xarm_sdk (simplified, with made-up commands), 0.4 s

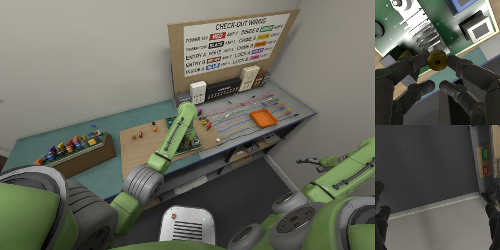R 319 -543 126, 0 0 -100, 98 20 0, 126, tips 18 -74 147, 18 74 147, -18 74 147, -18 -74 147. L 454 44 80, -9 2 -100, -22 -98 0, 19, tips 18 17 146, 18 -18 146, -18 -10 144, -18 10 144. Base. Camera 107 5 710, 62 6 -79, 9 -100 0
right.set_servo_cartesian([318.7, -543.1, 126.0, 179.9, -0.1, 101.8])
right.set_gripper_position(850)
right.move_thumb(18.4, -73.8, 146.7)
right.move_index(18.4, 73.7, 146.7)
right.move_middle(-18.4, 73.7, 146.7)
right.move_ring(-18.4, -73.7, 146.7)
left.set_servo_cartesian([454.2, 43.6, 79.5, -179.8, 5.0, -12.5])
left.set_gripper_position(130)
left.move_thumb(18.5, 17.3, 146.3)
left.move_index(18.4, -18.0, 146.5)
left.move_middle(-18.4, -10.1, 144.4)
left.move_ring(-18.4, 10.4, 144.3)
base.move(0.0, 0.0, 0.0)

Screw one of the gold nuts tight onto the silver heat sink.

right.set_servo_cartesian([318.7, -542.8, 126.1, 179.9, -0.1, 101.8])
right.move_middle(-18.4, 73.6, 146.7)
left.set_servo_cartesian([462.6, 54.7, 79.6, -180.1, 5.0, -59.5])
left.set_gripper_position(23)
left.move_thumb(18.5, 3.0, 141.1)
left.move_index(18.4, 3.3, 137.9)
left.move_middle(-18.4, 2.8, 139.0)
left.move_ring(-18.4, -2.5, 138.9)
